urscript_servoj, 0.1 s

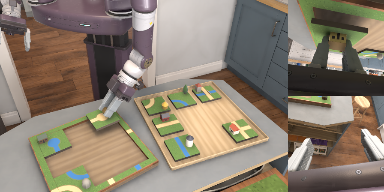R joints 55 16 58 131 -77 -63 122, 288 -177 210, 70 51 -50, 71 -56 43, 94. L joints 39 37 51 100 -66 -45 -12, 375 256 75, 54 -40 -74, 59 80 0, 29. Torso joints 836. Base. Camera 993 633 688, -74 -28 -61, -35 94 0
servoj([0.9662, 0.2785, 1.0122, 2.2850, -1.3513, -1.0942, 2.1251]) # right
rq_move(0) # right
servoj([0.6778, 0.6511, 0.8988, 1.7442, -1.1596, -0.7858, -0.2113]) # left
rq_move(176) # left
set_torso([0.836])
set_base([0.000, 0.000, 0.0000])

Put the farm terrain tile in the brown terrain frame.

servoj([0.6795, 0.6827, 0.9064, 1.7143, -1.1503, -0.7888, -0.2255]) # left
rq_move(252) # left
set_base([0.000, 0.000, -0.0004])
